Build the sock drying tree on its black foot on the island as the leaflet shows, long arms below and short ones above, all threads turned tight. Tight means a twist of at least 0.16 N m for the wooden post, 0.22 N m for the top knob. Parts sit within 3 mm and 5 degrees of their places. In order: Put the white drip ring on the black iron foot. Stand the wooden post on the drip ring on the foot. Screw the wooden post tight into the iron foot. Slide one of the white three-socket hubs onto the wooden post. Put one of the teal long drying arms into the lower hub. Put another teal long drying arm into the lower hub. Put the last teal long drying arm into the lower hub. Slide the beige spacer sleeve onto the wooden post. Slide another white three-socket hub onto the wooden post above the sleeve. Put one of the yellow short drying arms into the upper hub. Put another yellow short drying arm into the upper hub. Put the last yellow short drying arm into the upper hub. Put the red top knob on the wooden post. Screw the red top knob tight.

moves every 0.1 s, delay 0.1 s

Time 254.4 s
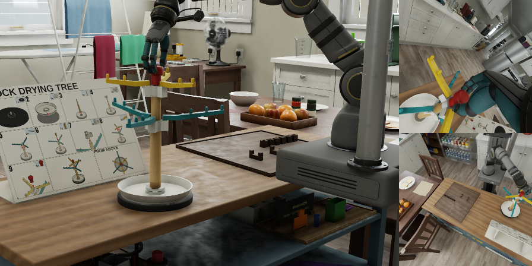C513 R478540614500600500458500409031t513517605i518560605m504560605e565496634

R501499501500529500500t500505499i499498499m500499499
R500500501500541500500t501510498i499496499m500497499
R500499502500549500500t501510498m500496499
R500499502500551500500
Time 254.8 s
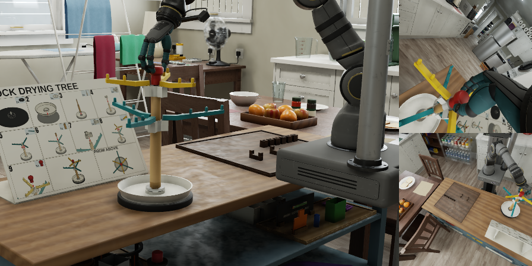C513 R478540614500600500430500428028t512518605i518559605m504560605e572491631

R500499502500550501500i500495499
R500499502500550501500i500494499
R500499502500550500500
R500500502500550500500t500509498i499493498m500495498
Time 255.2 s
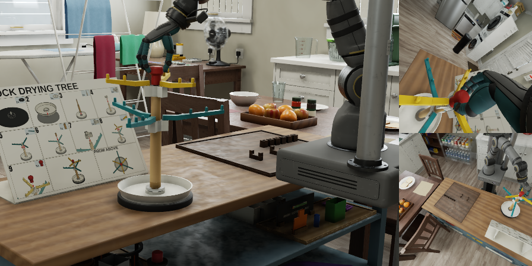C513 R478540614500600500401500486028t513520604i518559605m503560606e581486624

R500500502500551500500t500510498i499492498m500494498
R500500502500551500500t501511498
R501499503501552500500e477514474
R501499503501552500500
